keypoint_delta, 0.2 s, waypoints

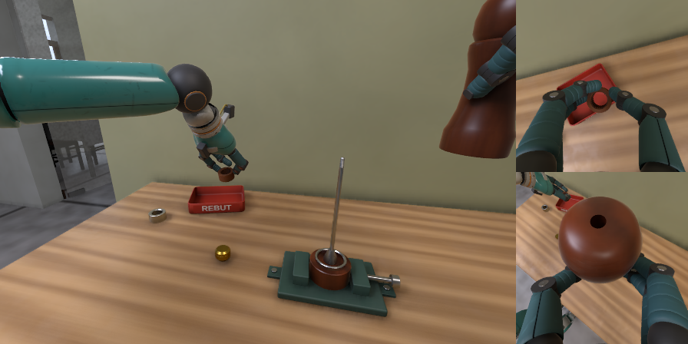R 241 -5 254, -27 75 61, 91 -1 42, 37, tips 0 -27 145, 12 28 147, -12 27 146. L -69 176 540, 17 75 64, 88 18 -43, 19, tips 0 18 145, 12 -9 143, -12 -27 147. Base. Head 20 19. Camera 293, 0 33 94, 100 0 0

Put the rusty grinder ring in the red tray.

R500500500514499506487499493t500518495i500485496m500486496 L492519525464497514488502495t500489496i500500500m500522493 B500500500
